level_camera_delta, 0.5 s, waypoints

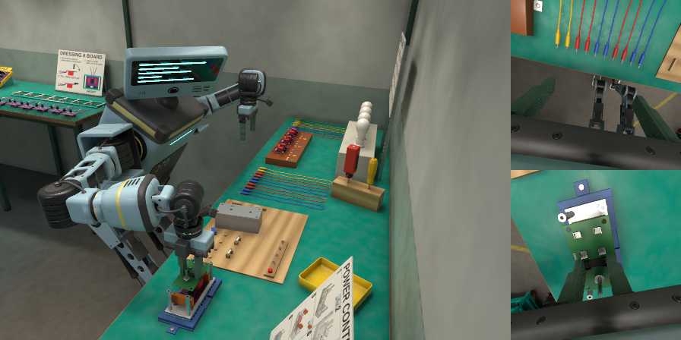R -136 637 729, 0 100 1, 95 0 -32, 30. L -10 521 1444, 1 100 0, -31 1 -95, 110. Base. Camera 732, 2 43 90, 100 -4 0

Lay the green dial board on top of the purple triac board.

R497514496500500500494 L500500500 B500500500
